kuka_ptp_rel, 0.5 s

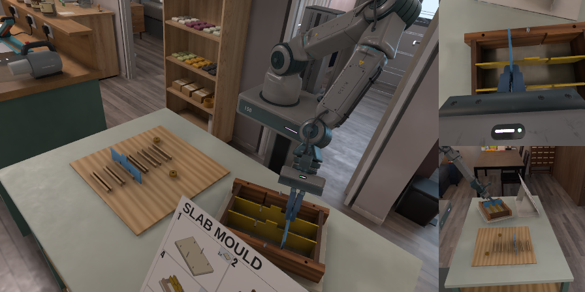R joints -75 50 -40 121 -29 -20 -115, 499 330 904, 57 22 -79, 36 -93 0, 3. Torso joints 590. Base. Camera 1005 471 1454, -63 -50 -59, -67 74 9

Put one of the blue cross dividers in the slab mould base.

PTP_REL {A1 -0.22, A2 2.17, A3 0.06, A4 -0.30, A5 2.16, A6 -1.47, A7 -0.75}
GRIP(0.4)
